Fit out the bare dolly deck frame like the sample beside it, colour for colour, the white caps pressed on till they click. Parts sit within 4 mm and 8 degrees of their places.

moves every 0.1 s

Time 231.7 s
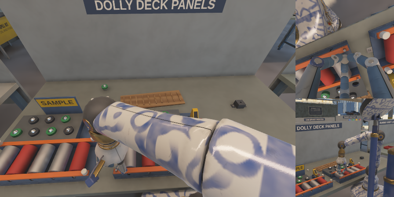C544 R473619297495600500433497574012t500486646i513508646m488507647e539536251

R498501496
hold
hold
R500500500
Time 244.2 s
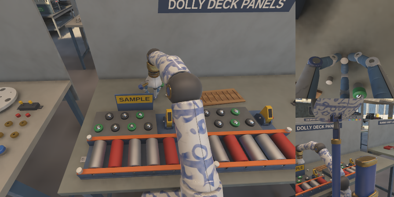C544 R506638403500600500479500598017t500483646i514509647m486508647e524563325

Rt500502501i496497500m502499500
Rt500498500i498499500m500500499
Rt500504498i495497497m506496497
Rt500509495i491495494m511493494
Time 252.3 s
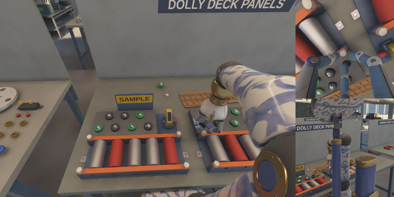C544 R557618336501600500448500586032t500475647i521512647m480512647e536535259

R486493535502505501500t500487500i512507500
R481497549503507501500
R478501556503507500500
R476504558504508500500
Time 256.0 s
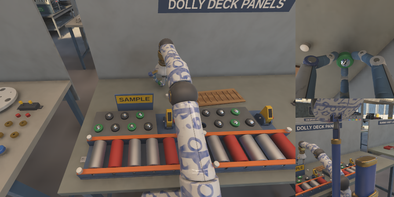C544 R520631427498599517488483598034t500476646i522513646m478512647e529578337

R519485466499490500500
R526485451499485500500
R530486443499483500500
R530489442499483500500
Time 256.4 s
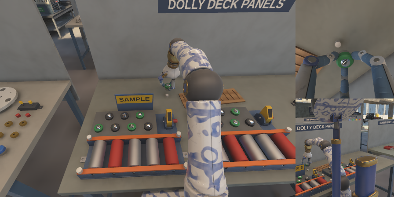C544 R530625409495599516469483594034t500476646i522513646m478512647e536555319

R530491442499483500500
R531491442498482500500
R531492443498482500500
R531494443498483500500
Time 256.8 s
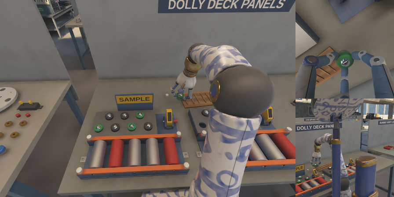C544 R543622384491599514446483582034t500476646i522513646m478512647e541542297

R531496443499483500500
R531497443499482501500
R531497444499482501500t500517493i479487489m523488488
R529498447499484500500
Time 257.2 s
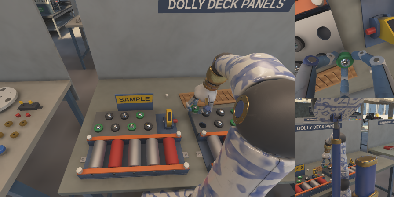C544 R557621360487599512426483565034t500476646i522513646m478512647e541536278

R521500460499488500500
R514501475499492500500
R507501489499496500500
hold
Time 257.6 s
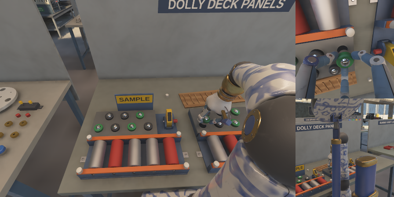C544 R563621347486599510418483555034t500476646i522512646m478513647e539535271

R501499500
hold
hold
hold
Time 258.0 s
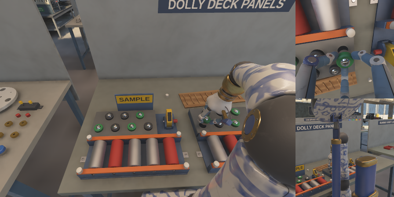C544 R563621347486599509418483555034t500476646i522512646m478513647e539535271

R499505501499500499500
R499511501499500498500
R499513501
R499511500
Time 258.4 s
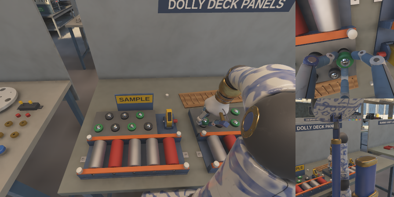C544 R563625348488599509418485555034t500476646i522512646m478513647e540535273

R500509500
R500507500
hold
hold
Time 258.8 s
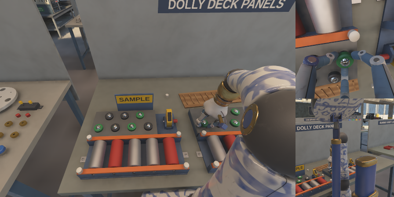C544 R563628347488599508418485555034t500476646i522512646m478512647e540536274

hold
R500501500t500509497i489494495m512494495
Rt500499500i499500500m501500500
Ri501500500m499500500
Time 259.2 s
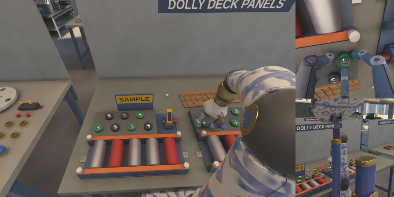C544 R563629348488599509418485555037t500474647i523513647m477513647e540536274

Rt500499500i501501500m499501500
Rt500499500i501501500m499501500
R500500500t500498500i502501500m498501500
Rt500492500i507504500m493504500
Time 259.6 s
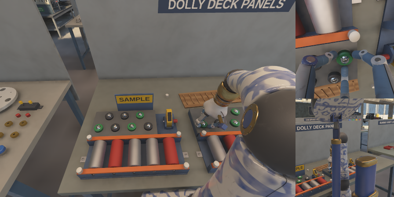C544 R563629348488599509418485555041t500472647i525514647m475514647e540536274

Rt500492500i507504500m493504500
hold
hold
R500485500t500504500i497499500m504498500
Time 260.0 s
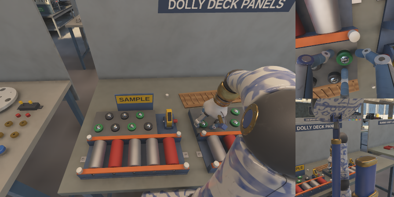C544 R563628347488599508418485555054t500465647i531517647m469518647e540536274

R500472501t500506500i495498500m505497500
R496474507499503500500t500506500m505497500
R491483516498507500500t500505500i496498500m505497500
R482492530497513499500i496497500
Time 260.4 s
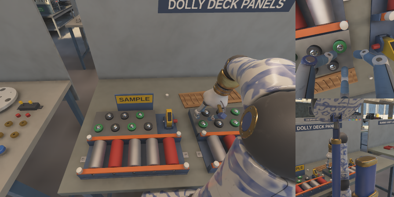C544 R561619351489599508421486559042t500472647i526515647m475514647e540536273

R476498542497518499500t500507498i492495498m508495497
R472503549497520499500t500501500i498499500m501499500
R471507549496521499500
R470510549497522498500
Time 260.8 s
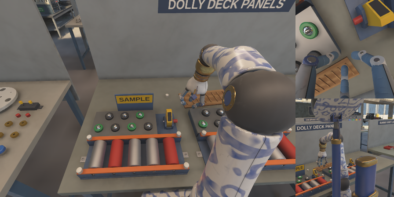C544 R548620373493600504444493583035t500475647i522513646m478512647e542539289

R471513550498522498500t500499500m499501500
R471514549498522498500
R471515549498522498500
R471515549498521497500
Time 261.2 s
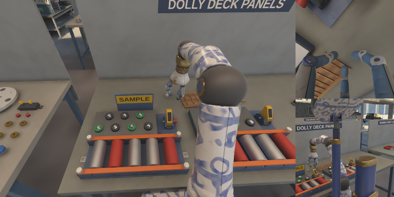C544 R535625394497600501474499597036t500474647i523513647m478513647e539549311

R473514546499520497500
R480512535500515498500
R488509522500509499500
R494505510500505500500
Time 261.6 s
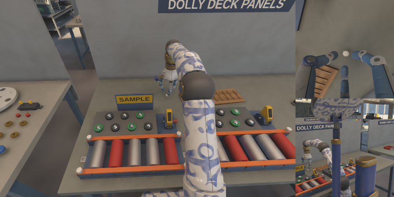C544 R527630407500600499493501600036t500474647i523513647m478513647e533563326

R498502503501502500500
hold
hold
R501509501t500503500i498499500m502499500
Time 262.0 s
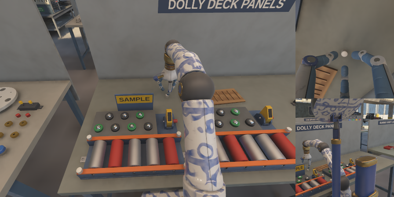C544 R527630407500600500494500600036t500474647i523513647m478513647e533563326

R502517501t500505500i496498500m504498500
R502519500t500505500i496497500m504498500
R501515499t500505500i496497500m504497500
R500509500t500505500i496497500m504497500
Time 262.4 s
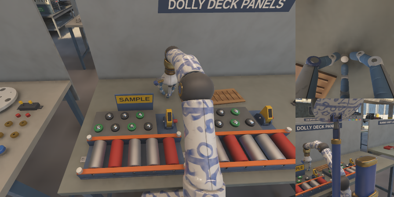C544 R528637407500600500494500600026t500480647i519511647m482511647e533564327

R500504500t500505500i495498500m504497500
R500501500t500505500i495498500m505498500
Rt500505500i495498500m505498500
Rt500505500i495497500m505498500
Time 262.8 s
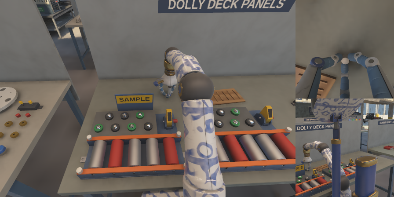C544 R528638407500600500494500600015t500486647i514508647m486508647e533564327

Rt500502499i496497498m504498498
Rt500506496i491495494m509495494
Rt500510494i486492491m514492491
R500499500t500511494
